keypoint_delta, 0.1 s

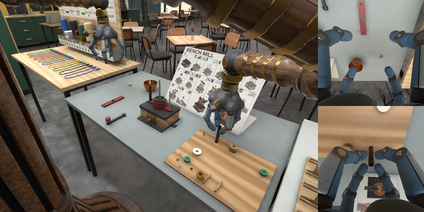R 258 467 596, 0 100 0, -5 0 100, 30, tips 0 -25 179, 25 0 179, 0 25 179, -24 0 179. L -294 294 1035, 0 100 0, -100 0 -5, 115, tips 0 67 179, 67 0 179, 0 -67 179, -67 0 179. Base. Camera 1343, 0 52 85, 100 0 0

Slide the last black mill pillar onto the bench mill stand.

R500516500500499505500499496t500500500i500500500m500500500r500500500 L500500500496500500505500500t500500500i500500500m500500500r500500500 B500500500
